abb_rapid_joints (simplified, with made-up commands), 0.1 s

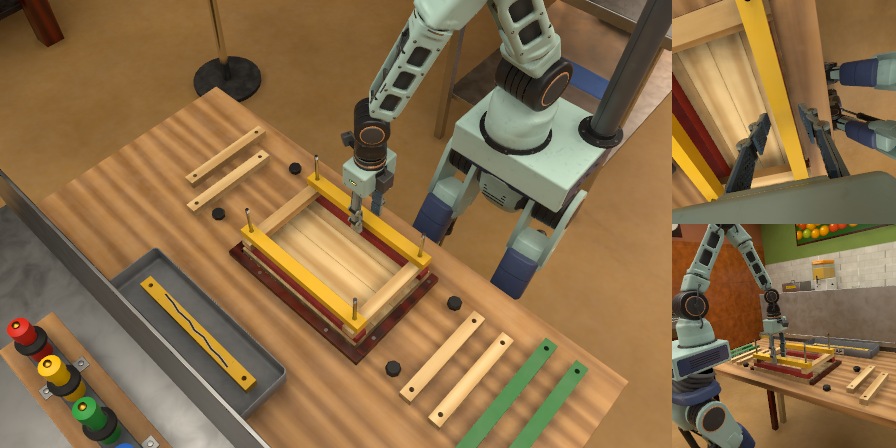R joints 8 26 -20 136 24 22 42, 329 -145 92, 0 0 -100, -100 1 0, 52. Torso joints 401. Base. Camera 940 347 1154, -42 -40 -81, -68 73 -1
MoveAbsJ [8.1,25.9,-19.6,135.6,23.9,21.5,42.4], v10, fine, tool0;
g_MoveTo 51.9;
Set_torso [401.4];
Set_base [0.0,0.0,0.0];

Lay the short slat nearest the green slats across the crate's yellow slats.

MoveAbsJ [7.9,25.7,-19.8,135.6,23.8,21.7,42.5], v10, fine, tool0;
g_MoveTo 52.0;
Set_base [-0.1,0.0,0.0];
